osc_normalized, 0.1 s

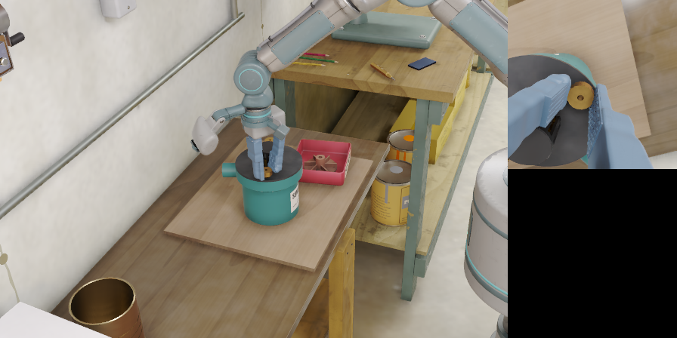R 602 223 174, -1 1 -100, 50 87 0, 25. Base. Camera -58 1294 1017, 45 -70 -55, -86 -50 -6

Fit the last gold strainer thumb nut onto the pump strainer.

[0.009, -0.016, 0.000, -0.007, -0.002, -0.352, 1.00, 0.000, 0.000, 0.000]
